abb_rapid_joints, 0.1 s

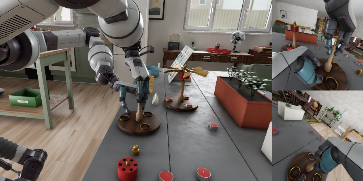R joints 155 20 -120 105 100 -101 159, 696 -74 128, 1 0 -100, 9 -100 0, 8, tips 21 40 154, 33 70 155, 9 68 154. L joints -46 131 61 129 8 -38 140, 678 -9 43, 12 -69 -71, -99 -1 -17, 32, tips 23 -32 153, 34 -85 155, 9 -84 154. Torso joints 276. Base. Camera 587 -752 406, 13 93 -34, 99 -12 3
T_ROB_R: MoveAbsJ [155.3,19.6,-119.7,104.5,99.9,-101.2,159.3], vmax, fine, tool0;
T_ROB_R: g_MoveTo 8.4;
T_ROB_R: Set_thumb [21.0,40.2,153.7];
T_ROB_R: Set_index [33.4,69.6,154.7];
T_ROB_R: Set_middle [9.0,68.3,154.4];
T_ROB_L: MoveAbsJ [-45.7,130.6,60.8,128.6,7.8,-38.0,140.1], vmax, fine, tool0;
T_ROB_L: g_MoveTo 31.8;
T_ROB_L: Set_thumb [22.8,-32.0,153.0];
T_ROB_L: Set_index [33.6,-84.6,154.6];
T_ROB_L: Set_middle [8.8,-83.9,154.3];
Set_torso [276.4];
Set_base [0.0,0.0,0.0];

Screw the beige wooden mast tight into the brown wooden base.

T_ROB_R: MoveAbsJ [155.7,24.1,-118.4,112.2,86.9,-95.5,141.8], vmax, fine, tool0;
T_ROB_R: g_MoveTo 9.4;
T_ROB_R: Set_thumb [20.7,39.9,153.4];
T_ROB_R: Set_index [33.4,70.4,154.5];
T_ROB_R: Set_middle [9.0,69.4,154.4];
T_ROB_L: MoveAbsJ [-46.7,131.0,60.6,128.1,7.0,-38.2,140.1], vmax, fine, tool0;
T_ROB_L: g_MoveTo 41.2;
T_ROB_L: Set_thumb [10.6,-23.1,153.6];
T_ROB_L: Set_index [33.7,-84.4,154.9];
T_ROB_L: Set_middle [8.8,-85.9,155.3];
Set_base [-0.1,0.0,0.0];
